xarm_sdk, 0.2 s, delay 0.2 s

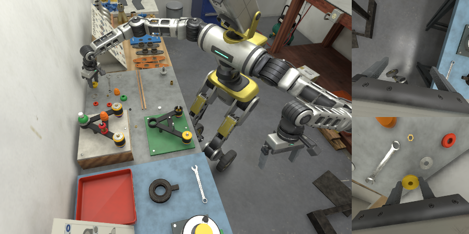R 521 -534 50, 8 -15 -98, 88 48 0, 43. L 303 434 208, 13 22 -97, 87 -50 0, 110. Base. Camera 793 411 836, -45 -44 -78, -73 68 3
right.set_servo_cartesian([521.0, -534.3, 50.2, -179.9, 9.9, 118.5])
right.set_gripper_position(332)
left.set_servo_cartesian([302.9, 433.9, 208.0, -180.0, -14.8, 60.0])
left.set_gripper_position(850)
base.move(0.0, 0.0, 0.0)

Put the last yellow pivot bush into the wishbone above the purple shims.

right.set_servo_cartesian([484.8, -454.8, 86.3, -180.0, 10.0, 102.7])
right.set_gripper_position(255)
left.set_servo_cartesian([302.8, 434.0, 208.0, -180.0, -14.8, 60.0])
base.move(-0.2, 0.0, 0.0)
